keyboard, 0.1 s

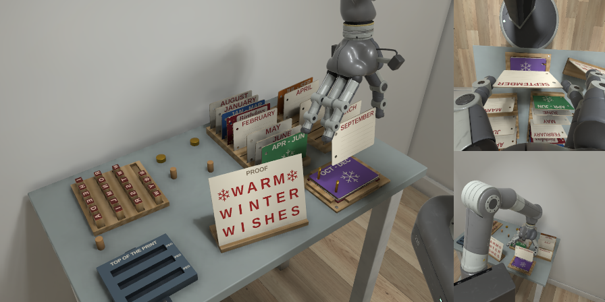R 266 518 801, 6 98 -20, -83 -6 -56, 133, tips 0 -80 176, 30 112 167, 0 76 178, -30 112 167. Base. Camera 692, -1 60 80, 100 2 0

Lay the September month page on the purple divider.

> a1 f16 s6 x15
